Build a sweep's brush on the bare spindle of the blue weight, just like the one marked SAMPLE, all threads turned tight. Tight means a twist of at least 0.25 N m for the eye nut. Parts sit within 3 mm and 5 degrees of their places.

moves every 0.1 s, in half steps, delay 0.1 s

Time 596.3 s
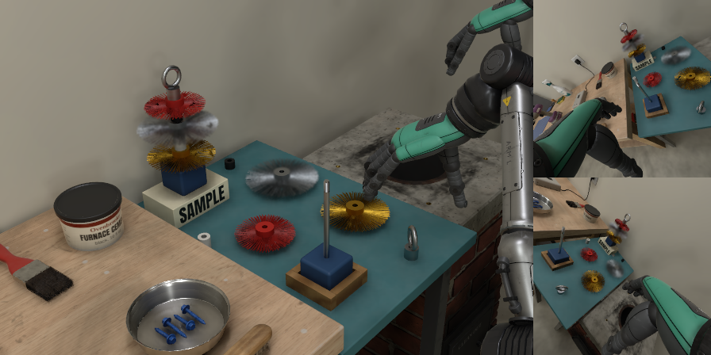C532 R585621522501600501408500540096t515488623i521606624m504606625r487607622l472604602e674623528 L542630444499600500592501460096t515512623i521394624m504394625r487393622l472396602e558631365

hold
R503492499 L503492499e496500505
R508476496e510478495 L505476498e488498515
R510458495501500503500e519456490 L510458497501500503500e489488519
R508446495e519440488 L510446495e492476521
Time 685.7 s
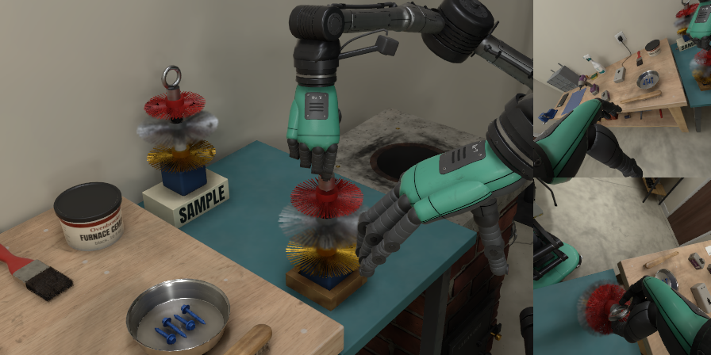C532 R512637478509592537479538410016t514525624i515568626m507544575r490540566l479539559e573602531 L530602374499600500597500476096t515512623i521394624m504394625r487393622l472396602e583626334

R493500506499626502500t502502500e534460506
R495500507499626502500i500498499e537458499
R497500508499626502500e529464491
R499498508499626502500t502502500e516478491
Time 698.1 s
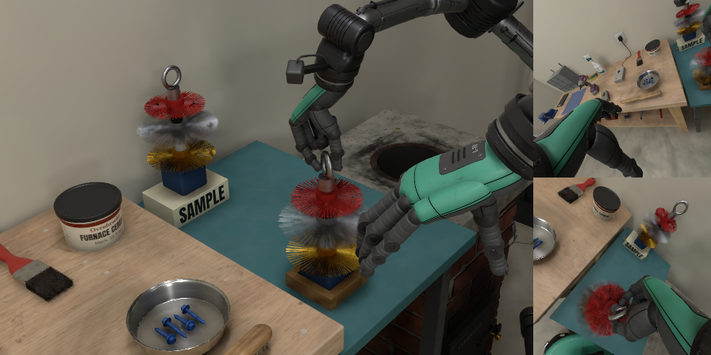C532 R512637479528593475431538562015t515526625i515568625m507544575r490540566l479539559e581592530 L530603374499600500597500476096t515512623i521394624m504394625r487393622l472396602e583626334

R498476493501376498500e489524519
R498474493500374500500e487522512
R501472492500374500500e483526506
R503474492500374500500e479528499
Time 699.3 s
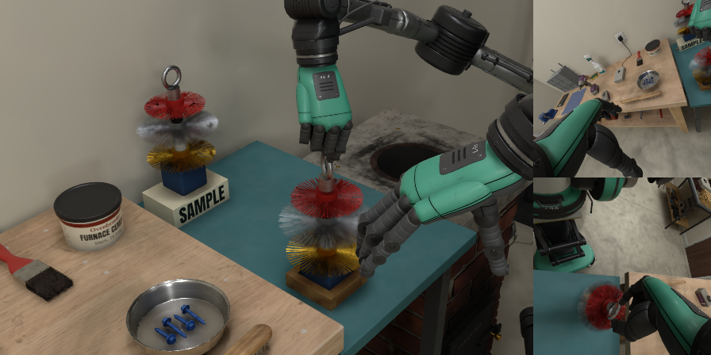C532 R513628478487593536532538413015t515526625i515569626m507544575r490540566l479539559e569607526 L530602374499600500597501476096t515512623i521394624m504394625r487393622l472396602e583626334

R506532507501376498500e499494485
R504552506501392498500e494514504
R499544502500474500500
R497520497500564500500
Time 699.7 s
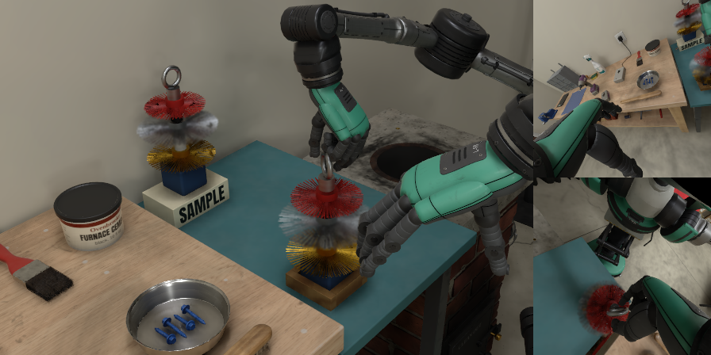C532 R513636478466593516584537461014t515526625i515567625m507544575r490540566l479539559e568607523 L530603374499600500597501476096t515512623i521394624m504394625r487393622l472396602e583626335

R495504496499614502500e508492524
R496500494499624502500
R494498498497626501500e519482535
R492500499497626501500i500501501
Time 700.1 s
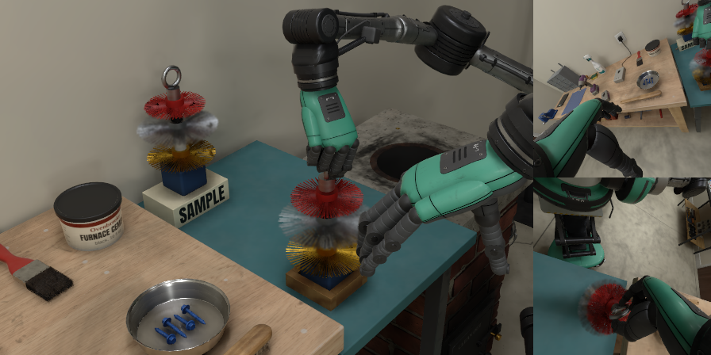C532 R513637478487592536533538414015t514525625i515567625m507544575r490540566l479539559e569608528 L530602374499600500597501476096t515512623i521394624m504394625r487393622l472396602e583626335

R493500502499626502500e525474531
R493500502499626502500
R494500504499626502500e531466520
R493500506499626502500
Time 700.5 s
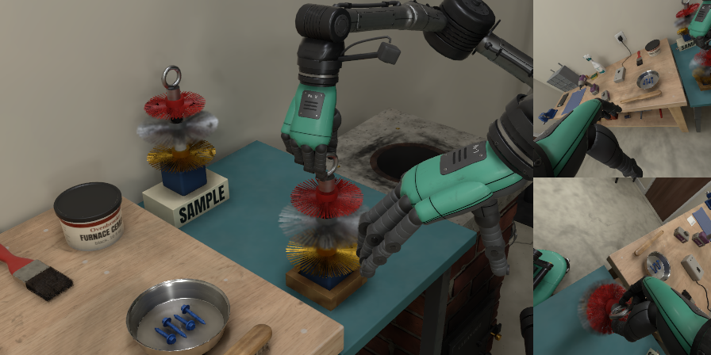C532 R512637478520593532453538420015t514525625i515568626m507544575r490540566l479539559e574603533 L530603374499600500597501476096t515512623i521394624m504394625r487393622l472396602e583626335

R495500507499626502500t501501499e532458501
R497500508499626502500i499499499e531456492
R499500508501626503500t501500500e528458483
R501500509502626501500e516472478
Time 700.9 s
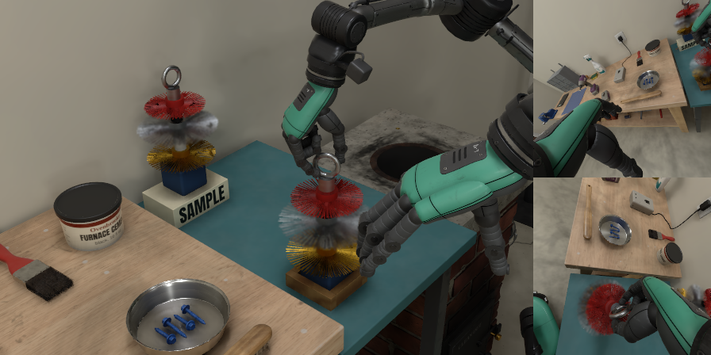C532 R512637478537593505408538487015t515526624i515568626m507544575r490540566l479539559e580595534 L530602374499600500597501476096t515512623i521394624m504394625r487393622l472396602e583626335

R501500509500624500500e502490482
R502498507499608502500e489506490
R501490503500528500500
R501484496501438498500
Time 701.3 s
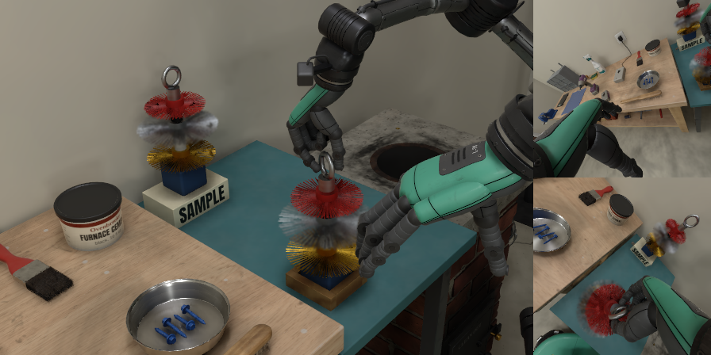C532 R512637478530593478426537556016t515525624i515568625m507544575r490540566l479539559e581592531 L530602374499600500597500476096t515512623i521394624m504394625r487393622l472396602e583626334

R500476494501388498500t500501500
R499474491500378500500e486524514
R499472491498378499500e487522506
R503474492500378500500e482524498
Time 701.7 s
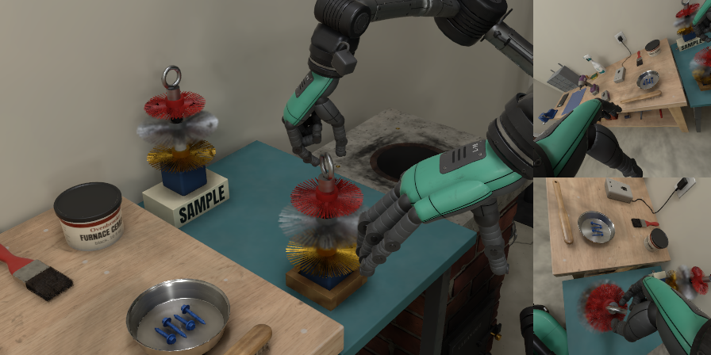C532 R512633479538593501407538500015t515526624i515568625m507544575r490540566l479539559e578597534 L530602374499600500597501476096t515512623i521394624m504394625r487393622l472396602e583625334

R505482493500378500500e477528492
R506488496500378500500t499503500i500498500e473528486
R508494496501378498500t499505500i500496500e475526480
R508496496501378498500t500505500
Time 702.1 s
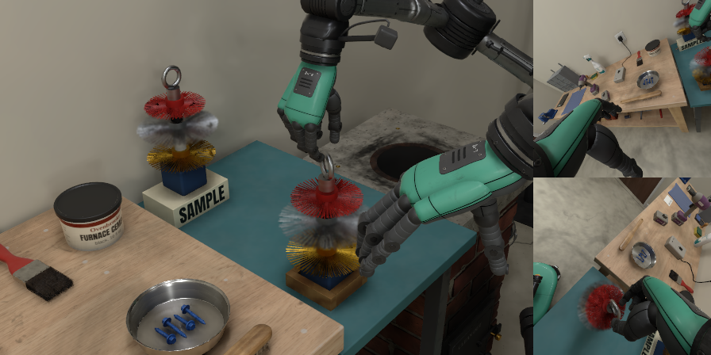C532 R512629478521593531449538423013t515528624i515567625m507544575r490540566l479539559e574602532 L530602374499600500597501476096t515512623i521394624m504394625r487393622l472396602e583626335

R507500498501378498500i500496500
R506500500501376498500t501504499i501496499m499500499r500500499e482516463
R508502503501376498500t501510497i502490497m500500497r500500497l500500498
R508502507501378498500t501515495i502486495l501500497e497498469
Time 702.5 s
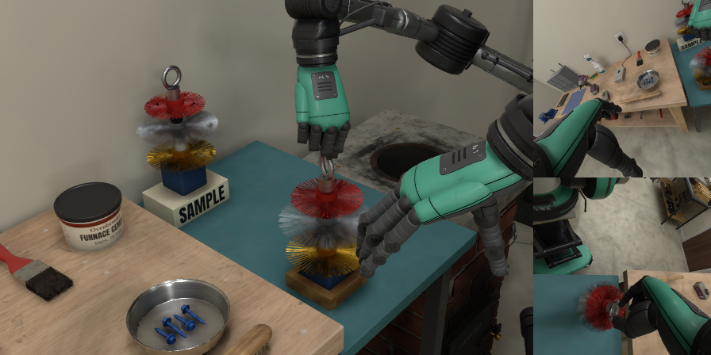C532 R513629478489593536527538411005t515533624i516562625m506544574r490540566l479539559e569607526 L530603374499600500597500476096t515512623i521394624m504394625r487393622l472396602e583625334

R506500507501378498500t501513495i502488496m500500497r500500497e505482468
R504498506500378500500t501508497i501493498m500500497r500500497l501501497e513466471
R502498505500378500500t499491503i498510503m500500503r500500503l500500503e524452470
R502500507501378498500t499490503i498509503m500499503r500500502e533444469
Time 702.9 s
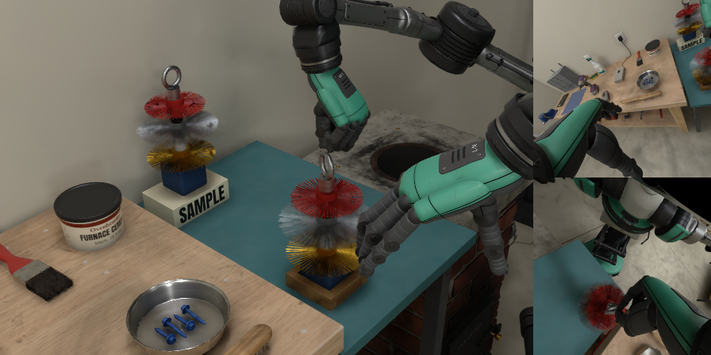C532 R513629478465593515585538463000t516542621i517553622m507544570r490540562l479540556e570604520 L530602374499600500597501476096t515512623i521394624m504394625r487393622l472396602e583626335

R501498509501378498500t499491503r500500502e531450473
R499498508501386498500m500500501r500500501e524466486
R499500504501426498500e514484492
hold
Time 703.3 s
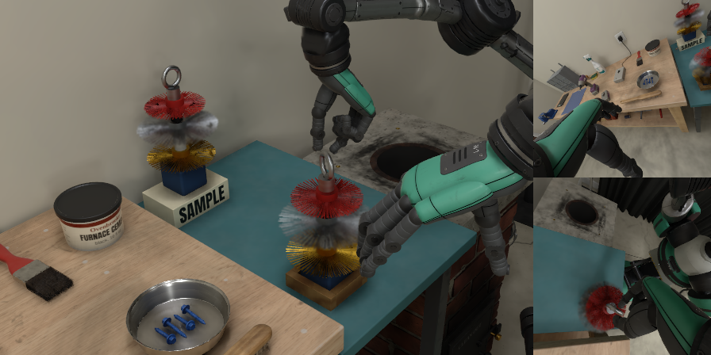C532 R513629479466593485585537537005t515532624i515562625m507543574r490540565l479539560e576594515 L530603374499600500597500476096t515512623i521394624m504394625r487393622l472396602e583626334

R500500500500494500500
hold
hold
R503516499500518500500e491512512
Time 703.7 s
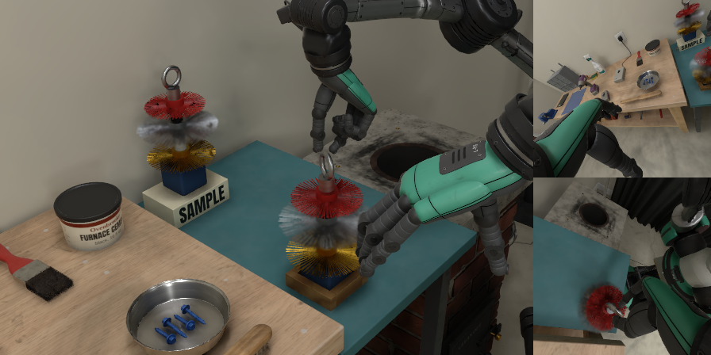C532 R513629479467593483583537542005t515532625i515562625m507544574r490540566l479539560e576593515 L530602374499600500597500476096t515512623i521394624m504394625r487393622l472396602e583626335

R503532497500534500500e488518521
R501544496500540500500
R501542496499542502500t500504500i500499501
R503530497499550502500i500496501
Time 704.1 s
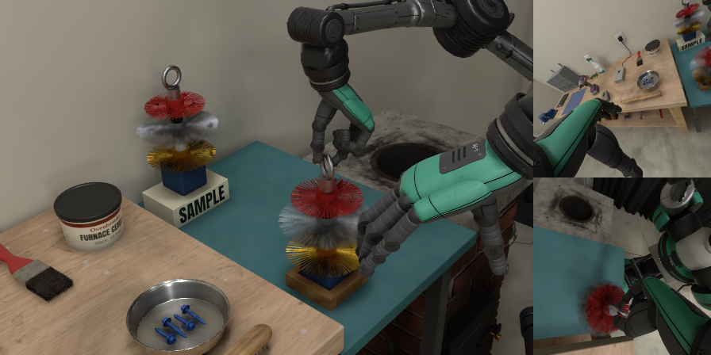C532 R513634478464593490589537526005t515532625i515562625m507544574r490540566l479539560e574596518 L530602374499600500597501476096t515512623i521394624m504394625r487393622l472396602e583625334

R501514496500560500500i500499500e501502503
R501504496500566500500t501507498i501494498m500500499r500501499l500500499e503498499
R500500496500572500500t500502499i500498499m499500500r500501500l501500500
R500500496497590501500t501502499i500499500e494512521
